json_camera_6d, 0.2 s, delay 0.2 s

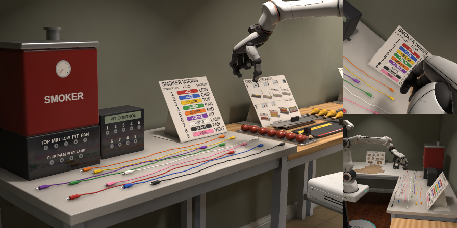R 305 -148 1942, 8 97 24, -63 -14 77, 40, tips 22 21 175, 23 104 164, 9 62 106, -14 57 94, -30 55 85. Base. Camera 522, 0 -98 -18
{"arm": {"position": [0.305, -0.148, 1.942], "rotation": [-0.775, 0.215, -0.594, -0.626, -0.137, 0.768], "gripper": 0.040, "thumb": [0.022, 0.021, 0.175], "index": [0.023, 0.104, 0.164], "middle": [0.009, 0.062, 0.106], "ring": [-0.014, 0.057, 0.094], "little": [-0.030, 0.055, 0.085]}, "base": [0.000, 0.000, 0.000]}

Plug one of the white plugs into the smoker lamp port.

{"arm": {"position": [0.278, -0.079, 2.008], "rotation": [-0.721, 0.287, -0.631, -0.684, -0.147, 0.714], "gripper": 0.021, "thumb": [0.023, 0.034, 0.155], "index": [0.025, 0.086, 0.157], "middle": [0.009, 0.062, 0.105], "ring": [-0.014, 0.057, 0.094], "little": [-0.030, 0.055, 0.085]}, "base": [0.000, 0.000, 0.000]}
